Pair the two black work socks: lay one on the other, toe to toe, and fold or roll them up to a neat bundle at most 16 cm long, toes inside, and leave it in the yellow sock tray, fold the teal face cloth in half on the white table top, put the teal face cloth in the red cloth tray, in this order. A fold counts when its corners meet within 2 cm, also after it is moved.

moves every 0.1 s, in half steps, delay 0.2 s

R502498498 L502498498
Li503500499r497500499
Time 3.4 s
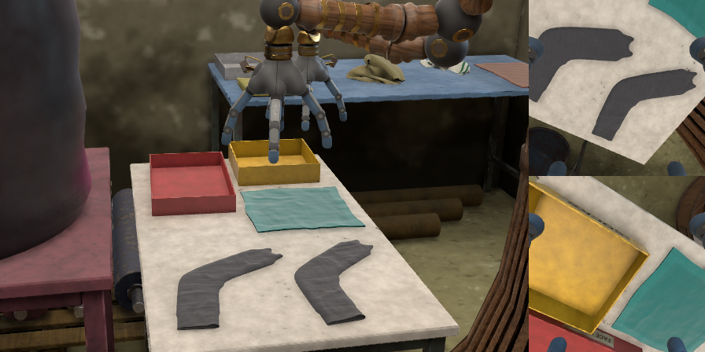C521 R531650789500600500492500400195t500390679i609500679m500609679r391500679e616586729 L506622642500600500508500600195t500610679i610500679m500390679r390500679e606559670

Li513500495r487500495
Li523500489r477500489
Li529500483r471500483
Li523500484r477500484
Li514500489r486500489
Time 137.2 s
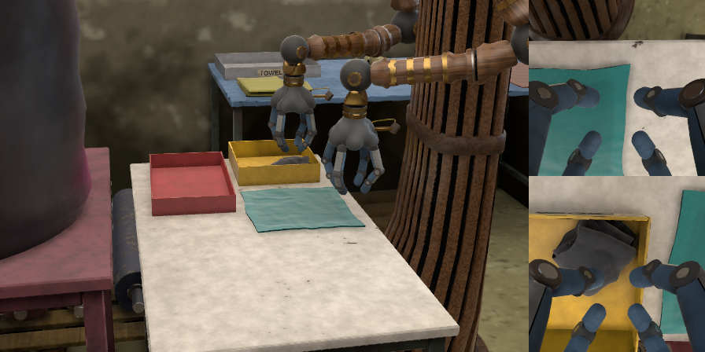C521 R524671779500600501443500418047t500467679i533500679m500533679r467500679e612590835 L555670700500600500582500443059t500539679i539500679m500461679r461500679e652573675

R562496417
R558496421t500497500i503500500m500504500r496500500
R554498427i502500500
R541498446
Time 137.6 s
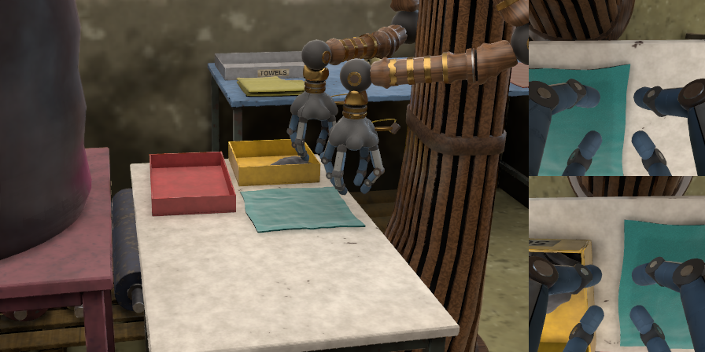C521 R540670758499600501443500418055t500462679i537500679m500537679r463500679e610591833 L555670700500600500582500443059t500539679i539500679m500461679r461500679e652573675

R526498467
R513498485
hold
R500500502
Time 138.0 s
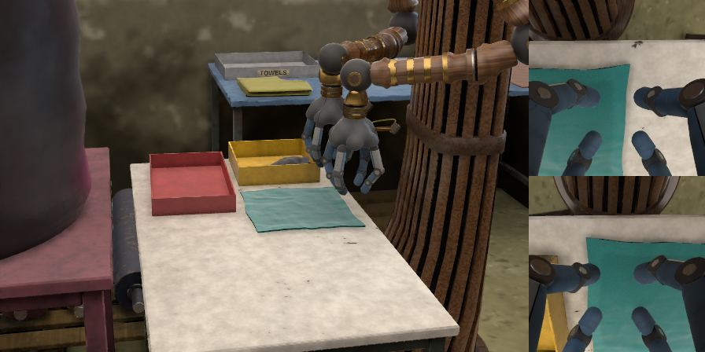C521 R546670749500600501443500418058t500462679i538500679m500539679r461500679e608592832 L555670700500600500582500443059t500539679i539500679m500461679r461500679e652573675

hold
hold
hold
R500512506 L500512504
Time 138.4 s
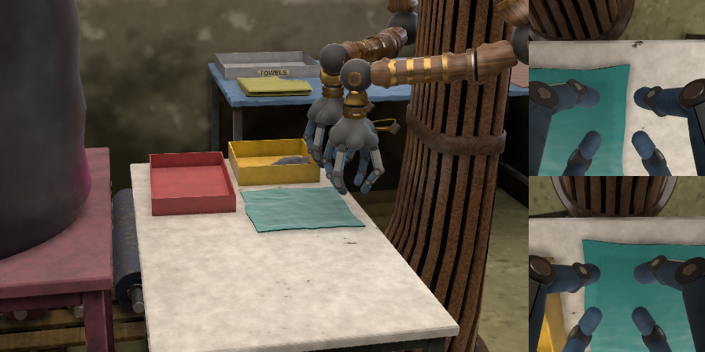C521 R546670749500600500443500418058t500462679i538500679m500539679r461500679e608592832 L555670700500600500582500443059t500539679i539500679m500461679r461500679e652573675

R497526510t500499500i501500500 L498526508
R495546516 L493544514
R495562520 L493560518500502500500
R495568520498502500500 L495566516
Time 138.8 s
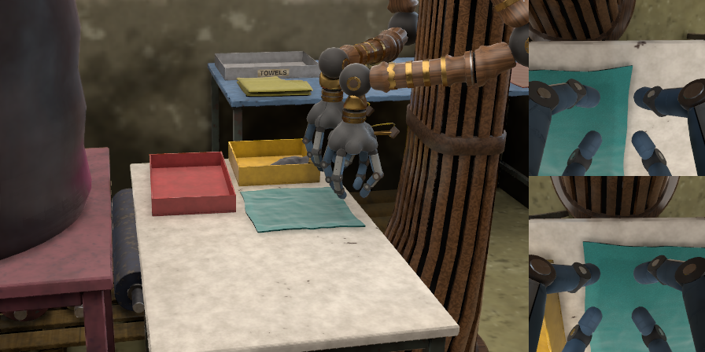C521 R545678751500600500443500418059t500461679i539500679m500539679r461500679e609592832 L554678702500600500582500443059t500539679i539500679m500461679r461500679e650575676

R497564514 L495562512
R498554508 L498554506
R500544504 L500544502
R502532502 L502532502
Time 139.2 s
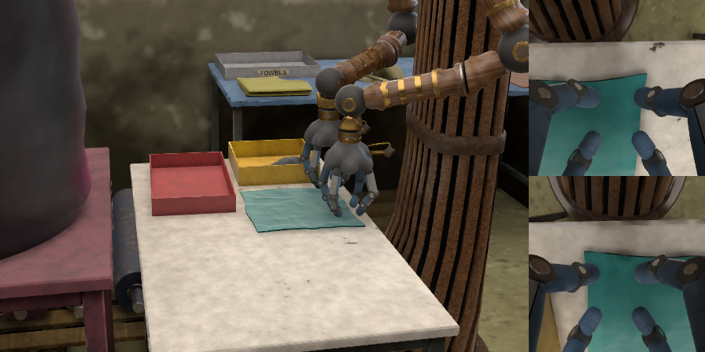C521 R545691754500600500443500418059t500461679i539500679m500539679r461500679e608592831 L553691703501600500582500443059t500539679i539500679m500461679r461500679e645578678

R502522500t500503500i497500500m500497500r503500500 L502522504t500497500i497500500m500503500r503500500
R504514498t500504499i494500498m500494498r506500498 L502512504t500496499i494500498m500506498r506500498
R506512498t500515494i478500491m500478491r522500491 L506510506t500486494i479500491m500521491r521500491
R508510498t500525487i464500480m500464480r536500480 L506510506t500476488i465500481m500536481r535500481
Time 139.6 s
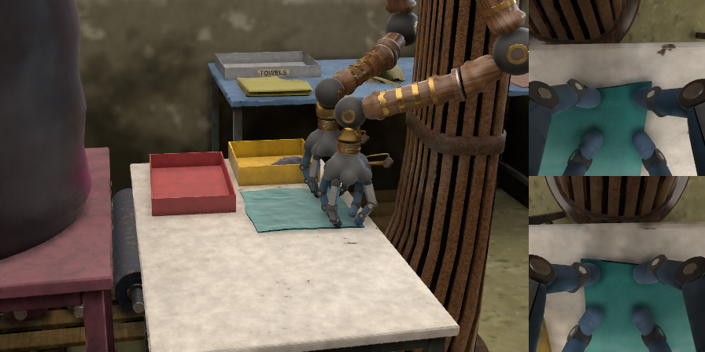C521 R545694753500600499443499418054t500463679i537500678m500537678r463500678e607592831 L554694704500600500582500443054t500537678i537500679m500463679r463500678e644579679

R506508498t500527485i461500476m500461476r538500477 L506506504t500473485i461500475m500540475r538500476
R504502496t500519490i474500484m500474483r526500484 L504502506t500481490i473500483m500527483r526500484
R506500498t500513494i479501488m500480488r519501490 L506500504498500500500i480499488m502519489r514500493
R508500500m500480488r519500489 L506498504t500489495i480499488r514500493
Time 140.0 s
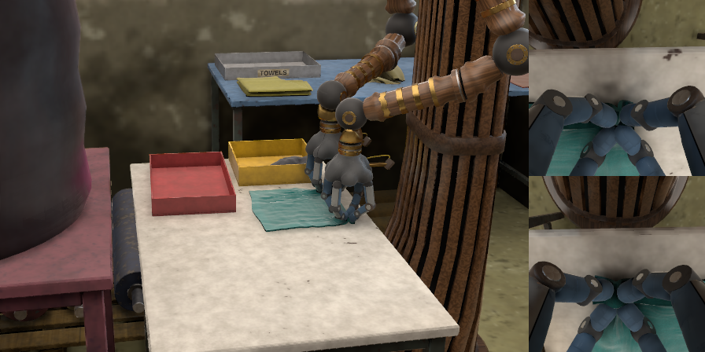C521 R546696752500600499443500418013t500482670i515499668m500514668r487500667e607592831 L554696705500600500582500443010t500517669i514501668m497487667r491500665e644580679

R508500500t500514493i478501487m501478487r520500488 L506498506t500487494i479499487m503520487r515500491
R508500498t500515491i477501485m501477485r522500486 L506500506t500486493i477498486m503521486r517500490
R508502496i476501485m501476485 L506500506t500485492i477499485m503523485r518500489
R508502496t500516490i476501484m501476484r523500485 L506500506t500485491i476499484m503524484r519500488
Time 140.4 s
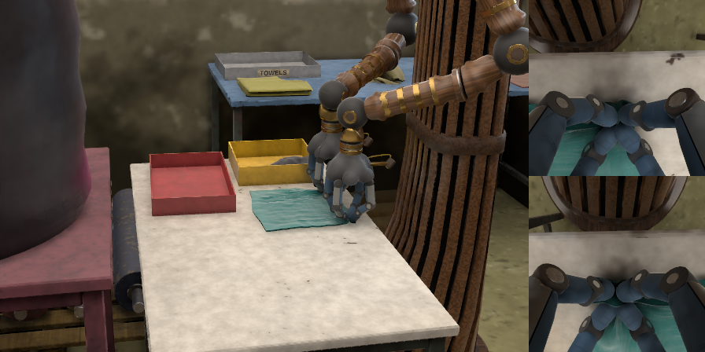C521 R547695752500600499442499418012t500482672i514499670m499514670r487500669e607592831 L555696706500600499582500443009t500516671i513501670m497487670r491500667e644579679

R506502496t500517490i475502483m501476483 L504500506t500484490i475499483m503525483r520500487
R506502498m501475483r524500484 L504502506t500483490i474499482m503526482r520500486
R506502498t500518489m501475482 L504502506t500482489i474499481m503526481r521500485
R506498500i474502482r525500483 L504498506i473499480
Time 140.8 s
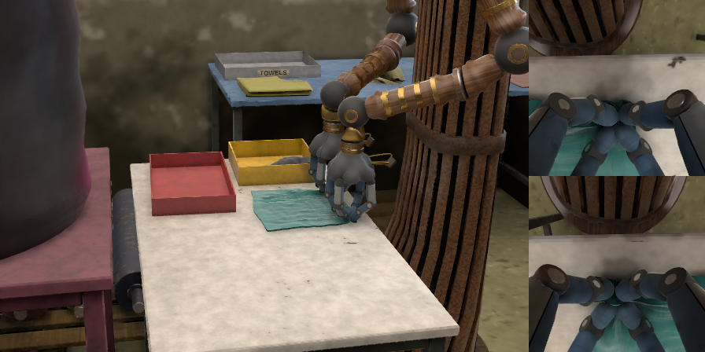C521 R548695751500600499443500418012t500482673i514498671m499514671r487500670e607592831 L556695707500600499582500443009t500516673i513501671m497488671r491500669e645579679

R504492500t500519488m501474481 L504492504t500482488m503527480r522500484
R502482500 L502480504t500481488
R500470500i473502481m501473481r526500482 L500470504i472499480
R498460502m501473480r526500481 L500460502i472499479
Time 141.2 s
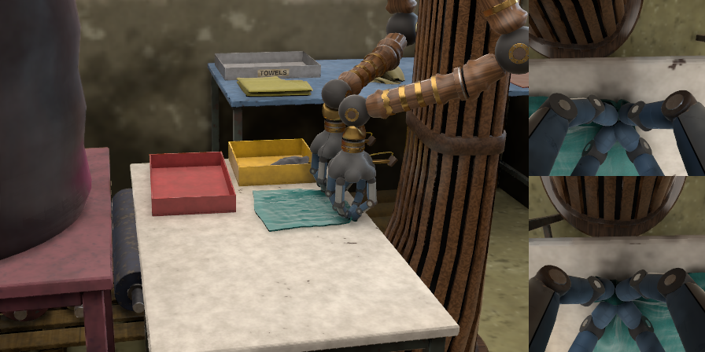C521 R549693751500600499443500418011t500483673i514498671m499514672r487500671e608592831 L556693708500600500582500443009t500516673i513501672m497488672r492500669e646578679

R498454502t500519487 L498452500t500481487m503528479r523500483
R498450500t500520487i472502480m501472480r527500481 L496448500i471499479m503529479
R496450500 L494450502t500480487
R494462500 L496462502i471499478
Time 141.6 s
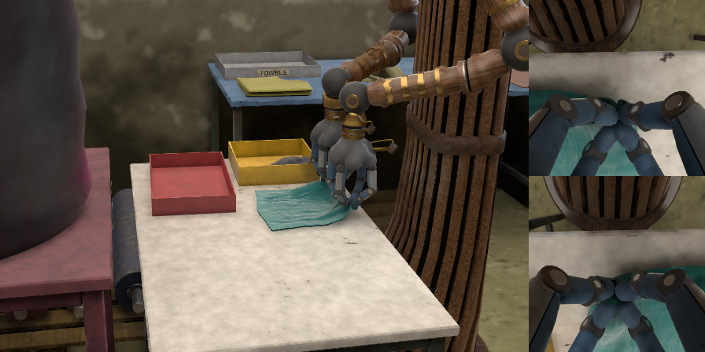C521 R549683751500600499443499418011t500483674i514498672m499513672r487500671e610591832 L556683708500600500582500443009t500516674i513501672m497487672r492500670e648576678

R496476502i472502479m501472479r527500480 L498476500m503529478r524500482
R498488502t500521486 L498490500t500479486i470499477
Lr524500481
R500500500 L500500502m503530477
